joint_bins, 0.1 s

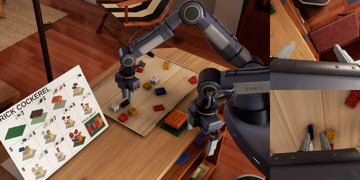R joints 32 41 6 78 -27 55 -38, 498 -457 60, 0 1 -100, -41 91 1, 27. L joints -35 29 -6 87 -15 75 35, 444 40 268, 0 0 -100, 0 100 0, 110. Torso joints 512. Base. Camera 929 653 1084, -30 -71 -64, -92 38 1

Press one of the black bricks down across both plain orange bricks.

128 129 128 127 128 128 127 62 128 128 128 128 128 128 128 255 128 128 128 128
